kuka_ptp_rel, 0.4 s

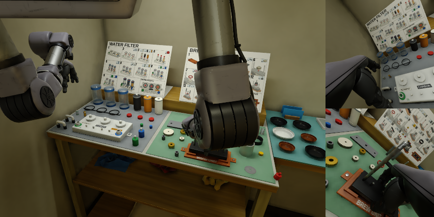R joints -32 8 94 -20 -33 40, 244 -356 35, -7 -4 -100, 93 -36 -5, 50, tips 15 14 124, 23 79 125, 5 79 125, -12 43 55, -28 40 51. L joints -5 -12 117 -9 -74 -5, 436 224 236, 0 0 -100, -100 0 0, 96, tips 15 12 123, 26 -105 124, 5 -106 125, -16 -106 122, -40 -102 103. Torso joints 720. Base. Camera -420 -150 569, 88 -3 -47, -3 -100 1

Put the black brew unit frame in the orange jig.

R: PTP_REL {A1 0.42, A2 -0.85, A3 -1.06, A4 -3.52, A5 -0.45, A6 1.10}
R: GRIP(35.2)
L: PTP_REL {A1 -0.03, A2 -0.09, A3 0.00, A4 -0.05, A5 0.02, A6 -0.03}
